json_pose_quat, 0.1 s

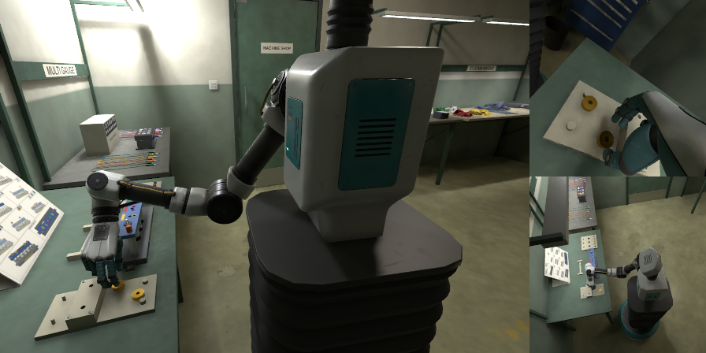R 482 -183 60, 0 0 -100, 0 100 0, 41, tips 15 19 124, 24 75 125, 6 75 125, -10 40 66, -21 39 59. Base. Camera 198 423 555, -16 -91 -38, -98 18 0
{"arm": {"position": [0.482, -0.183, 0.060], "rotation": [0.002, 0.001, -1.000, 0.001], "gripper": 0.041, "thumb": [0.015, 0.019, 0.124], "index": [0.024, 0.075, 0.125], "middle": [0.006, 0.075, 0.125], "ring": [-0.010, 0.040, 0.066], "little": [-0.021, 0.039, 0.059]}, "base": [0.000, 0.000, 0.000]}

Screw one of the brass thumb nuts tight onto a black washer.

{"arm": {"position": [0.482, -0.184, 0.054], "thumb": [0.015, 0.018, 0.124], "index": [0.023, 0.074, 0.125], "middle": [0.006, 0.075, 0.126]}}
